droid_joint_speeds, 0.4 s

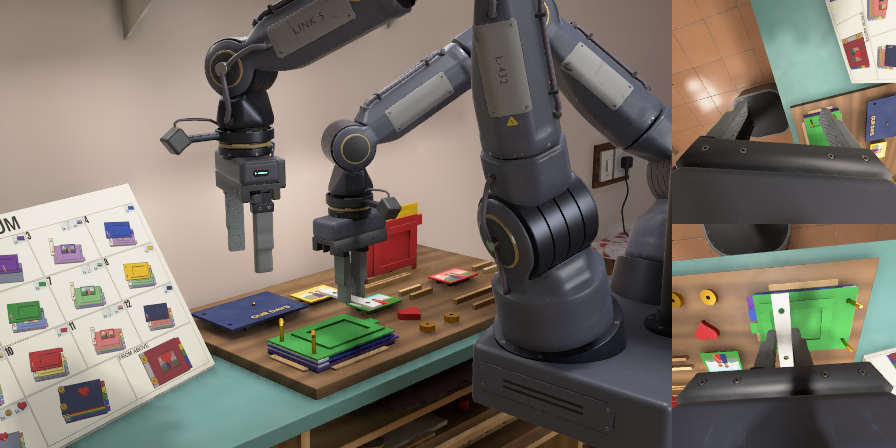R joints -46 63 4 76 -20 58 61, 397 184 101, 0 -1 -100, -1 100 -1, 19. L joints -16 0 -47 107 -19 64 -134, 320 431 229, 0 0 -100, 94 -34 0, 96. Torso joints 580. Base. Camera -524 1078 519, 71 -67 -24, -69 -73 -2

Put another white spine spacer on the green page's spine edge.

[-0.16, 0.44, 0.08, -0.80, 0.02, 0.38, 0.05, 1.00, 0.00, -0.01, 0.00, 0.00, -0.01, 0.01, 0.01, 0.13, -0.001, 0.000, 0.000, 0.000]
